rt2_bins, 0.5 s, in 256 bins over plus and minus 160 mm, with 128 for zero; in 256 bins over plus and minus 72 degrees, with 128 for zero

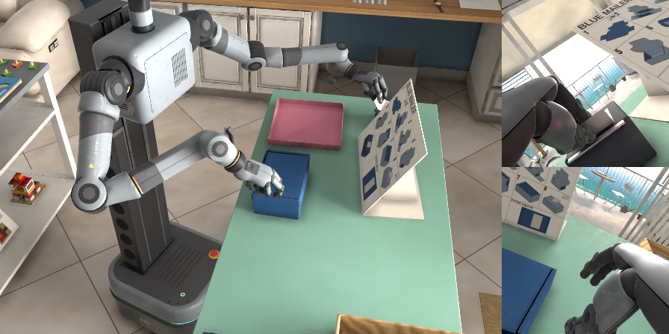R 501 -98 953, 0 26 -96, 98 18 4, 61, tips 17 8 123, 27 86 125, 6 85 124, -13 40 67. L 616 631 878, 61 -8 -79, -79 8 -61, 0, tips 17 -40 123, 24 -51 125, 6 -51 123, -13 -40 64. Base. Camera 1036 -1113 1985, -38 67 -64, 88 48 -2

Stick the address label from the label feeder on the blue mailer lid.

0 128 128 128 128 128 128 94 128 128 128 128 128 128 128 128 128 128 128 128 151 127 160 130 144 128 255 128 128 128 128 128 128 128 128 129 128 128 124 128 128 128
